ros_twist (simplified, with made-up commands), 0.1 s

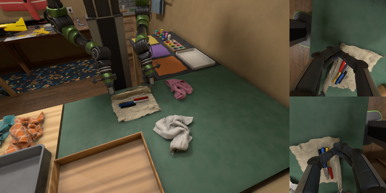R 372 -82 70, -4 0 -100, -100 0 4, 0, tips 0 -5 144, 12 -2 144, -12 2 147. L 374 150 69, -3 0 -100, 98 20 -3, 0, tips 0 6 145, 12 -2 147, -12 -3 147. Base. Camera 986 -65 600, -68 21 -70, 32 95 -4

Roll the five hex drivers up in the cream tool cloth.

right_twist: {linear: {x: 0.040, y: -0.008, z: 0.014}, angular: {x: 0.00, y: -0.16, z: 0.00}}
right_gripper: {position: 0.001}
right_thumb: {thumb_x: 0.000, thumb_y: 0.000, thumb_z: 0.000}
right_index: {index_x: 0.000, index_y: 0.000, index_z: 0.000}
right_middle: {middle_x: 0.000, middle_y: 0.000, middle_z: 0.000}
left_twist: {linear: {x: 0.047, y: 0.000, z: 0.013}, angular: {x: 0.00, y: -0.06, z: 0.00}}
left_gripper: {position: 0.000}
left_thumb: {thumb_x: 0.000, thumb_y: 0.000, thumb_z: 0.000}
left_index: {index_x: 0.000, index_y: 0.000, index_z: 0.000}
left_middle: {middle_x: 0.000, middle_y: 0.000, middle_z: 0.000}
cmd_vel: {linear: {x: 0.000, y: 0.000}, angular: {z: 0.00}}
